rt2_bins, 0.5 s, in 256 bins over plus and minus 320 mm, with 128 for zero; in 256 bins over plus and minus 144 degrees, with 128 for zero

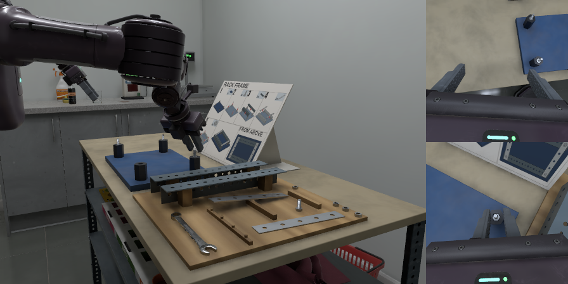R 559 -12 93, 50 33 -80, 55 -84 0, 22. L 358 433 217, 56 -11 -82, -20 -98 0, 110. Base. Camera 162 -903 309, 45 87 -20, 89 -46 -1

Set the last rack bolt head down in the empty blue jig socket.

0 139 87 140 127 129 118 204 128 128 128 128 128 128 0 128 128 128
